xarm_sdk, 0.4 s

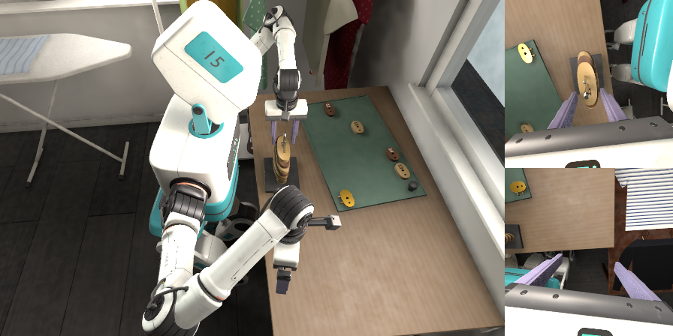R 321 -339 1092, 0 0 -100, 0 -100 0, 128. L 291 137 986, 0 0 -100, -99 -16 0, 56. Base. Camera 299 -639 1866, -9 59 -80, 99 13 -2
right.set_servo_cartesian([320.8, -339.1, 1091.8, -179.8, 0.0, 0.0])
right.set_gripper_position(850)
left.set_servo_cartesian([290.7, 136.7, 986.4, 179.9, -0.2, -80.9])
left.set_gripper_position(372)
base.move(0.0, 0.0, 0.0)

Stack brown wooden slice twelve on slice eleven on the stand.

right.set_servo_cartesian([320.9, -338.7, 1092.0, -179.9, 0.0, 0.0])
left.set_servo_cartesian([317.2, 220.6, 988.3, 180.3, 0.0, -79.1])
